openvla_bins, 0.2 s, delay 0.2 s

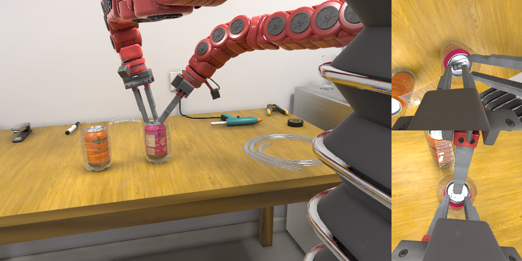R -97 -40 967, -60 74 30, 10 -31 95, 27. L -137 -42 971, 25 93 27, 96 -21 -17, 19. Camera 391, -3 -95 -30

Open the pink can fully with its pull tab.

125 130 129 128 128 128 87 132 129 127 128 128 128 61
